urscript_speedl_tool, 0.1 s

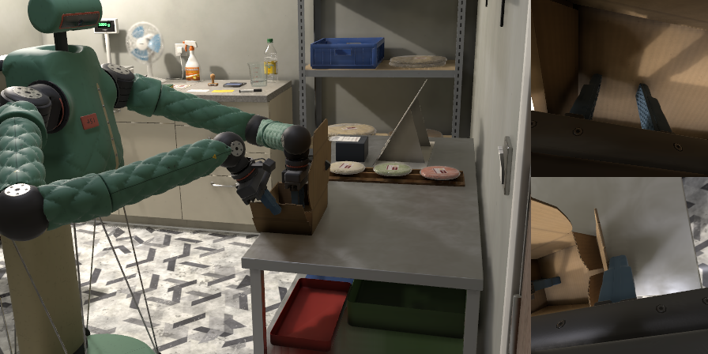R 6 560 1551, 54 83 16, -26 35 -90, 0. L 76 651 1816, 1 100 0, -32 0 -95, 45. Base. Camera 666, -1 29 96, 100 4 0

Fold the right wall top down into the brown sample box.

speedl(in_tool([0.012, -0.111, -0.025, -0.59, 0.05, -0.37]), a=5) # right
rq_move(255) # right
speedl(in_tool([0.000, 0.000, 0.000, 0.00, 0.00, 0.00]), a=5) # left
rq_move(150) # left
set_base([0.000, 0.000, 0.00])
